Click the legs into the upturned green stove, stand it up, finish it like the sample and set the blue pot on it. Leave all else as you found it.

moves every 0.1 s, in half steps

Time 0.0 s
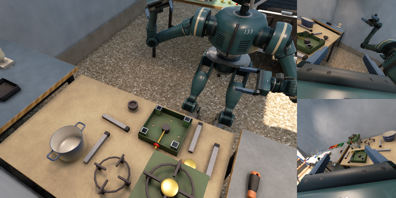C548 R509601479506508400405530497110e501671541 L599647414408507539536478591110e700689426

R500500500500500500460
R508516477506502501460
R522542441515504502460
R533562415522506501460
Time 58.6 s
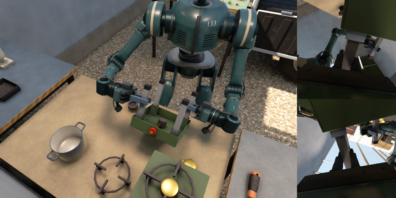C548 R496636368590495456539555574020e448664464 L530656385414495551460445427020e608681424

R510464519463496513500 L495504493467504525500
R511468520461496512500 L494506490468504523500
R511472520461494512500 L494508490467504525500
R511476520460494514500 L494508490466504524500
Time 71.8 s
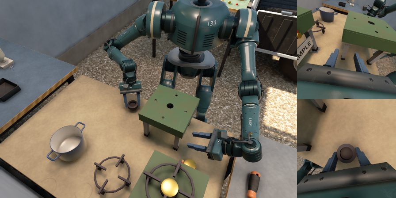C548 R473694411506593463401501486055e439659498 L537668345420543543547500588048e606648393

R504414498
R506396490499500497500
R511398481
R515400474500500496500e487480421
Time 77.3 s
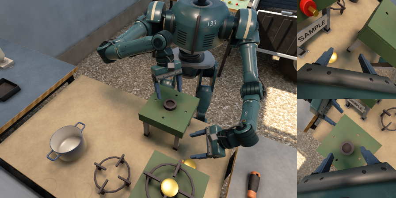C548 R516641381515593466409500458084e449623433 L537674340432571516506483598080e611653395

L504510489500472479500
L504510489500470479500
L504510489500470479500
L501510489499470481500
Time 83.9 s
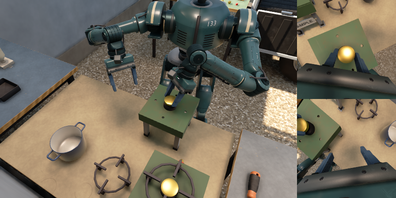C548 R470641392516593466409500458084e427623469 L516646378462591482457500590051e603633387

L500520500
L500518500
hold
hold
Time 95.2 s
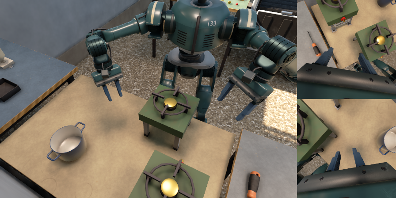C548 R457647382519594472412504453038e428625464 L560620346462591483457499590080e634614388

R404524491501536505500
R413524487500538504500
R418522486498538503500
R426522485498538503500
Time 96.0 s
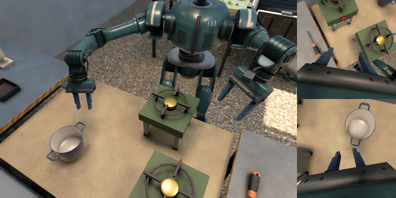C548 R424657376497594467400499505038e427626467 L560620346462591483457500590080e634614388

R444522482495538504500
R446522481496538502500
R448522482495538504500
R449522480495538504500
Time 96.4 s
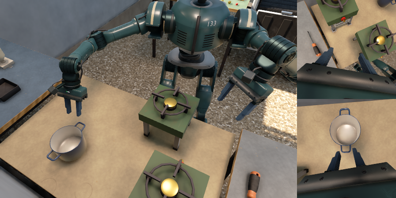C548 R412662373486593466405497533038e429627464 L560620346462591483457500590080e634614388

R451524481495536504500
R454522480494536503500
R454522480491536504500
R455522479489536503500
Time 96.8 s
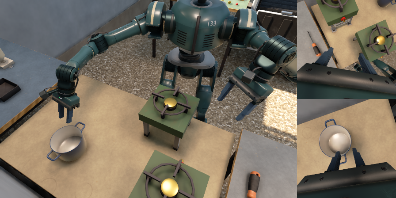C548 R402667368474591468418497557038e431629459 L560620346462591483457500590080e634614388

R455522479487536502500
R463516484489528503500
hold
R497502498499504502500
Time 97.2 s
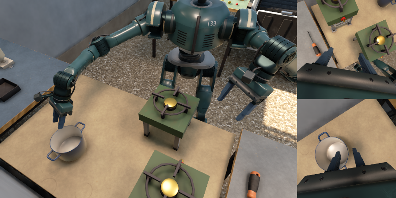C548 R395671365467588467430500571038e433630455 L560620346462591483457500590080e634614388

hold
hold
R497528498
R493554496
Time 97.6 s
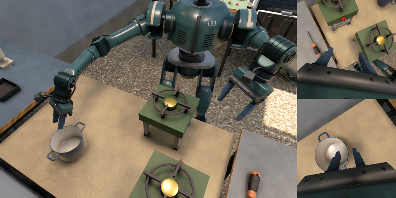C548 R395672365466588467430500572038e433631455 L561620346462591483457500590080e634614388

R493564496501500498500
R494554494
R492544493
R492538493
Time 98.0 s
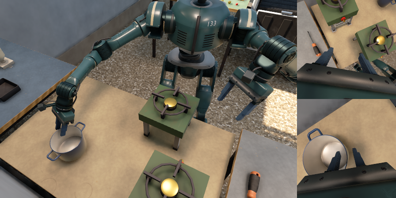C548 R393684364467589468430500572038e436635453 L561620346462591483457500590080e634614388

R495522497
hold
hold
R500498500500500500462
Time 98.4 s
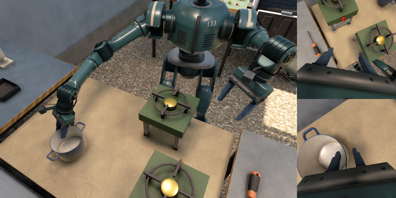C548 R393687363467589468430500572038e437636452 L561620346462591483457500590080e634614388

hold
hold
hold
hold
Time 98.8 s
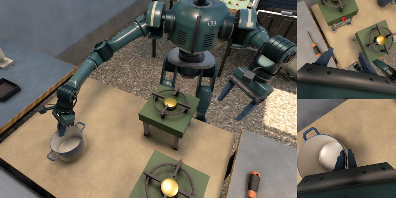C548 R393687363467589468430500572007e437635452 L561620346462591483457500590080e634614388

hold
hold
hold
hold
hold
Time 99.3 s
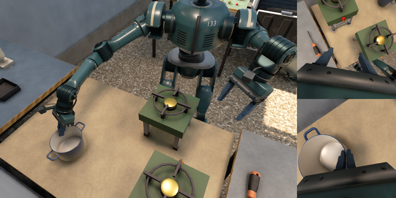C548 R393687363467589467430501572006e437635452 L560620346462591483457500590080e634614388

R504460498502498501500
R512420495500496500500
R533400487499492497500
R553408480498488496500
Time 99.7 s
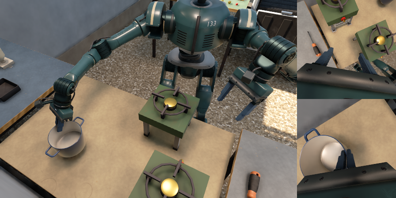C548 R396675362468589467428500570006e435631452 L560620346462591483457500590080e634614388

R569418473497484494500
R575426469495480493500
R581428468495478493500
R584430470497478494500
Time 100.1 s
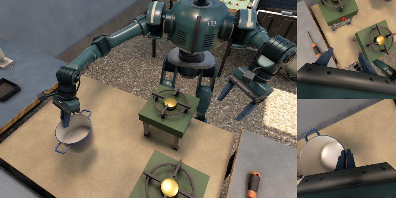C548 R411659356477590462419504559006e436627450 L560620346462591483457499590080e634614388

R585432473497478494500
R587434476497478494500
R590434480497478494500
R592438484497476494500
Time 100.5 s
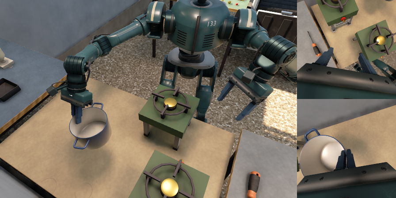C548 R429645351487590458411508545006e438622445 L560620346463591483457500590080e634614388

R594442489498474496500
R595446495498472496500
R598446498498472496500
R597448503498472496500
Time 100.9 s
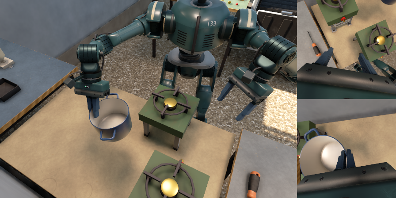C548 R449634349497589455404510527006e441619440 L560620346462591483457499590080e634614388

R598452510497470498500
R598456517498468499500
R599462524497468501500
R599466529496466502500
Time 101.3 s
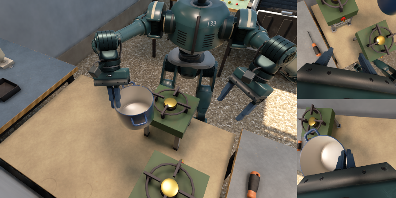C548 R470625353507589454401510504006e444617437 L560620346462591483457499590080e634614388

R595478536498466503500
R592488541498466503500
R589498546497466505500
R586504551498464508500
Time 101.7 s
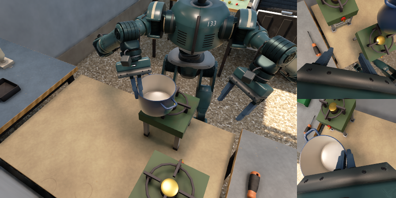C548 R489622361515588455402506479006e445617436 L560620346462591483457499590080e634614388

R582510554498464508500
R577512551499468506500
R548510532498480503500
R518504513500492500500
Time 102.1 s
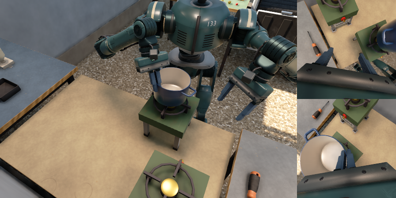C548 R504624371519588457409499458006e446619434 L561620346462591483457499590080e634614388

hold
hold
R498512499503506495500
R497528498507512492500
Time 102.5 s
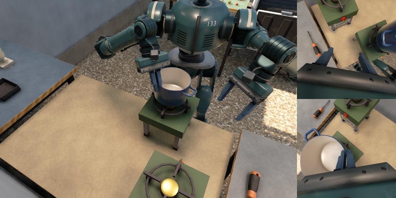C548 R504625371520588458409501459006e446619435 L561620346462591483457499590080e634614388

R497530498
R498520499
R501512503
R501508503
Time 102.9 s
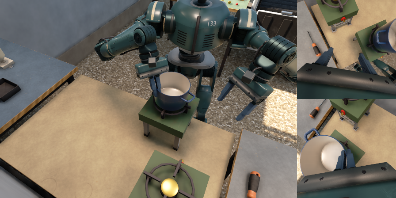C548 R504630370520589459408503462006e446622436 L560620346462591483457499590080e634614388

R500506500
hold
hold
R500506500499500502532
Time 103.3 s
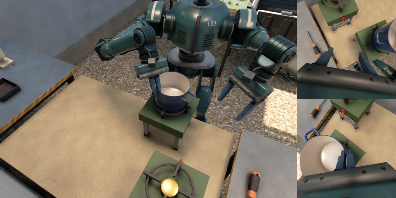C548 R504631371521589459408504462006e446623436 L560620346462591483457500590080e634614388

hold
hold
hold
hold
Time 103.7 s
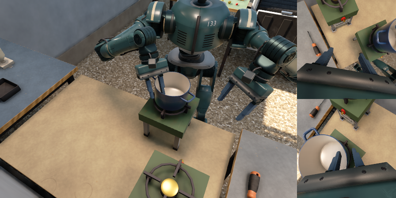C548 R504631371520589459408504462038e445623436 L561620346462591483457499590080e634614388

hold
R497480505
R492442514
R483418522500500500540e490440506 Le501500498
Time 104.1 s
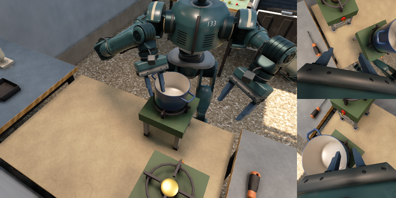C548 R503626372520589459408504462038e445620436 L560620346462591483457499590080e634614388

R469418526500500500540e479432520 Le502500501
R452426528500500500540e471434534
R439434530500500500540e470446540
R434440531500500500540e468454548
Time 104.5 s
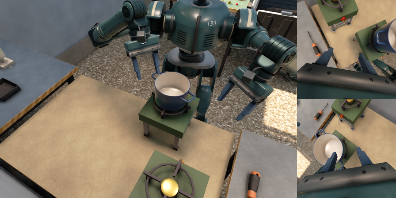C548 R494610378520589459408503462065e440607442 L560620346462591483457500590080e634614388

R431440532500500500540e473456547
R445454524500500500536e483468534
R472478512
hold
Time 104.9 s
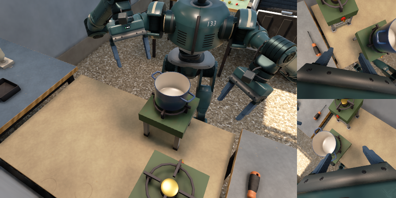C548 R483601382520589459408504462101e435601449 L560620346462591483457500590080e634614388

hold
hold
R500500500 L500500500
hold
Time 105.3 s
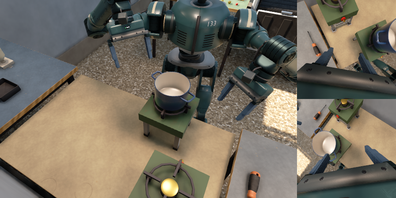C548 R483601382520589459408503462110e436601449 L560620346462591483457500590080e634614388

hold
hold
hold
hold
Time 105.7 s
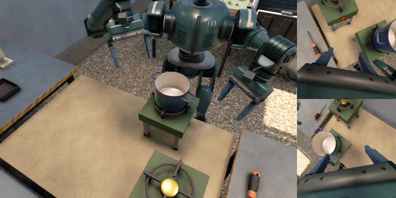C548 R483601382520589459408503462110e436601449 L561620346462591483457500590080e634614388

done
